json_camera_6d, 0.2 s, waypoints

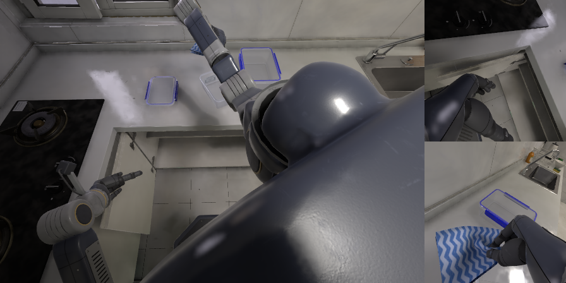R 0 -395 774, -15 20 97, 96 -19 20, 0, tips 16 37 126, 17 51 126, 7 45 63, -10 43 56, -22 42 50. L -274 110 585, 51 -26 82, 81 -18 -56, 96, tips 15 9 124, 21 -103 125, 4 -102 125, -12 -103 122, -28 -101 104. Camera 1453, 0 -49 -87
{"right": {"position": [0.000, -0.395, 0.774], "rotation": [-0.228, -0.959, 0.166, 0.961, -0.194, 0.195], "gripper": 0.000, "thumb": [0.016, 0.037, 0.126], "index": [0.017, 0.051, 0.126], "middle": [0.007, 0.045, 0.063], "ring": [-0.010, 0.043, 0.056], "little": [-0.022, 0.042, 0.050]}, "left": {"position": [-0.274, 0.110, 0.585], "rotation": [-0.291, -0.950, -0.115, 0.807, -0.179, -0.563], "gripper": 0.096, "thumb": [0.015, 0.009, 0.124], "index": [0.021, -0.103, 0.125], "middle": [0.004, -0.102, 0.125], "ring": [-0.012, -0.103, 0.122], "little": [-0.028, -0.101, 0.104]}}

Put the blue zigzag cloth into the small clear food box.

{"right": {"position": [0.011, -0.359, 0.771], "rotation": [-0.097, -0.963, 0.250, 0.991, -0.071, 0.110], "gripper": 0.000, "thumb": [0.021, 0.082, 0.102], "index": [0.026, 0.013, 0.100], "middle": [0.007, 0.045, 0.063], "ring": [-0.010, 0.043, 0.056], "little": [-0.021, 0.042, 0.050]}, "left": {"position": [-0.277, 0.117, 0.582], "rotation": [-0.543, -0.836, -0.083, 0.661, -0.364, -0.656], "gripper": 0.096, "thumb": [0.015, 0.009, 0.124], "index": [0.021, -0.103, 0.125], "middle": [0.004, -0.102, 0.125], "ring": [-0.013, -0.103, 0.122], "little": [-0.028, -0.102, 0.104]}}
